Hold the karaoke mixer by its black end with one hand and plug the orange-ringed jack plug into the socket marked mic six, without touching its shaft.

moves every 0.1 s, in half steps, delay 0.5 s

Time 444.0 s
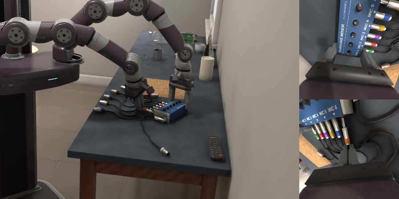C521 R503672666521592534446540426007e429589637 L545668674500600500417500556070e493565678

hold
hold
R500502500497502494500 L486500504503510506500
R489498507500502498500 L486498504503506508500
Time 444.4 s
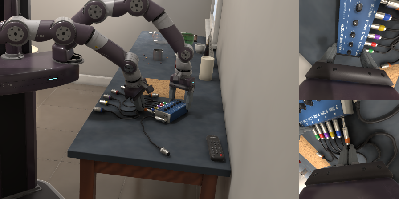C521 R504672666523592532447539425007e429589638 L546668674501600500417500555070e494566678

R483494512502500502500 L488496503505504507500
R485490510503500506500 L488496503505500507500
R491492505502500504500 L490496503505500505500
R498496500 L492496503504502503500
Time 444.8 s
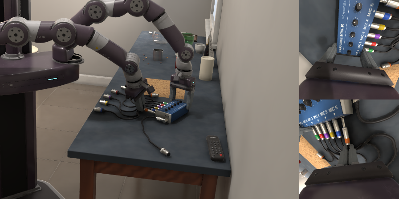C521 R505672665523592532447539425007e429590637 L546668674501600500417501555070e494566678

R502498498 L492496503504504503500
R505498495 L490496503502508504500
R507498493500500498500 L491496505502510504500
R509498491498500496500 L491496505504510503500
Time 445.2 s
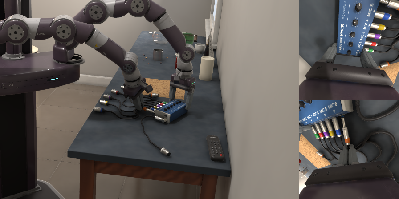C521 R503671667522592532446539426007e428587638 L545668674497600502417497556070e494566678

R509498493
L490498503
L490498503502508504500
hold
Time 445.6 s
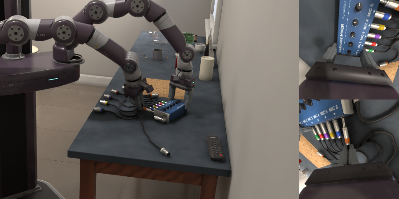C521 R503671667521592533446539426007e429588638 L545668675496600502417496556070e494566678

hold
R505496493 L491498505502510504500
R509496491500502496500 L489498505502512504500
R511496489
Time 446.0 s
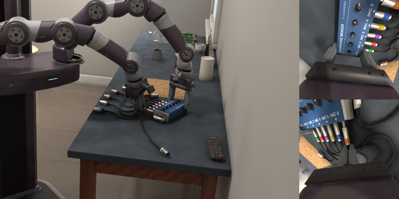C521 R504672666522592533446539425007e429589637 L545668675497600503418496557070e494566678

R513496488 L487496506505516505500
R515496488
R513496488 L487498506
R509496489 L487498506502514504500
R509496489498502496500
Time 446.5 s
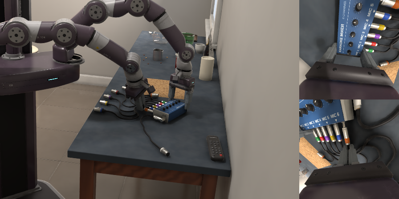C521 R505672666521592533446539426007e429590637 L545668675497600502418497557070e494565678

R511494489
R513494488497502494500 L489498505
hold
hold
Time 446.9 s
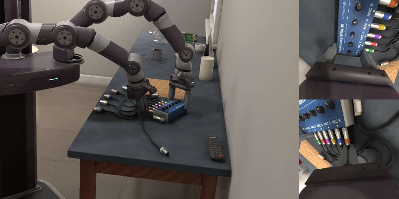C521 R506672664522592533446539426007e430592636 L545668675497600502419496558070e494565678

hold
R503496496 L486498504503510506500
R500496498497502494500 L490498503501504506500
R496498500 L492498501500500504500
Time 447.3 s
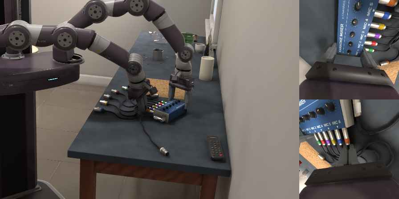C521 R507672664521592533446539425007e430594636 L545668675498600503419497558071e493565678

R494498503500500498500 L496498498500496502500
R493498505 L496498498502494502500
R491498505 L498498498502496500500
hold
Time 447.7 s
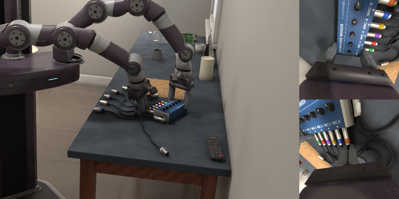C521 R507672664523592532446539425007e430593636 L545668675498600502419497558071e493565678

hold
hold
R496498500500500500500
hold
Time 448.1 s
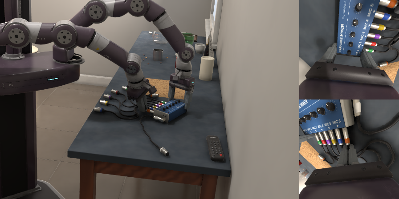C521 R507672664524592531447540425007e430591637 L545668675497600502417497556070e494565678

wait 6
R496498500500500500513
hold
hold
hold
R496494497
R484476488502498502500
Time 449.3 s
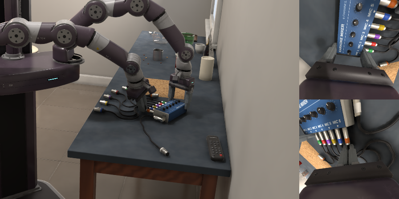C521 R507672664525592531447540425007e430591637 L545668675498600502418497557070e494565678

R475460477
R474450469
R475452463500500500530 L497498504500496500500
R480460448498504500500 L493498523500488500500
R484468435498510500500 L489498544502478500500
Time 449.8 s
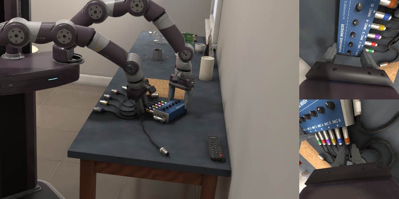C521 R506672664524592531447540425020e430590637 L545668675497600502417497556070e494565678

R487474425500512502500 L487498558502476500500
R490478419500512502500 L487496560502476500500
R492480414498514500500 L485496558502478500500
R491480412498514500500 L487496556502478500500
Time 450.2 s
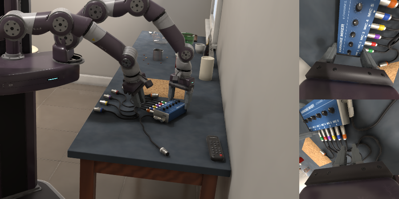C521 R502663658524591532447540425025e427578633 L545668675498600501417497556070e494565678

R489478413500514500500 L487496556502478500500
R491482423500512500500 L487496556502478500500
R494488454 L487496556502478500500
L488496554500478500500
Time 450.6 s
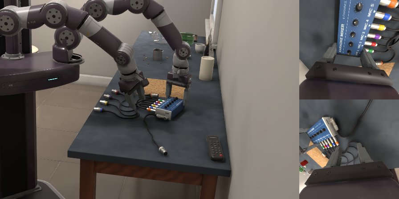C521 R500658642526592530441540430050e424571625 L542668685499600500409499542070e492563684

L490498548500480498500
R496498500 L490498537500484498500
R496498498500502500500 L492500521
L497500506500500500522
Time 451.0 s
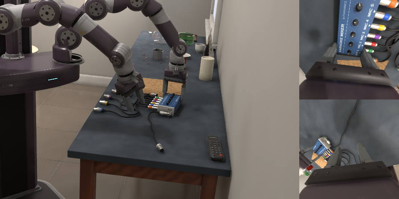C521 R499654625529591528435540436050e421567616 L540668696499600500403499526070e491562691

hold
R498498502
hold
L496492498
